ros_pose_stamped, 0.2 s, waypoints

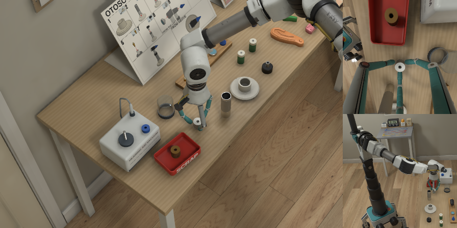R 451 -454 806, 0 0 -100, 37 -93 0, 34, tips 0 -23 199, 20 11 199, -21 12 199. Base. Camera 362 588 2350, 9 -57 -82, -99 -8 -6
pose: {position: {x: 0.4511, y: -0.4541, z: 0.8062}, orientation: {x: -0.982, y: -0.189, z: 0.000, w: 0.002}}
gripper: {position: 0.0339}
thumb: {thumb_x: 0.0000, thumb_y: -0.0233, thumb_z: 0.1989}
index: {index_x: 0.0200, index_y: 0.0114, index_z: 0.1990}
middle: {middle_x: -0.0205, middle_y: 0.0119, middle_z: 0.1992}
base: {forward: 0.0000, left: 0.0000, turn_left: 0.000}

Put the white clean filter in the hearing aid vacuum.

pose: {position: {x: 0.4509, y: -0.4543, z: 0.8060}, orientation: {x: -0.982, y: -0.189, z: 0.000, w: 0.002}}
gripper: {position: 0.0273}
thumb: {thumb_x: 0.0000, thumb_y: -0.0193, thumb_z: 0.1989}
index: {index_x: 0.0170, index_y: 0.0094, index_z: 0.1990}
middle: {middle_x: -0.0165, middle_y: 0.0099, middle_z: 0.1992}
base: {forward: -0.0001, left: 0.0000, turn_left: 0.000}
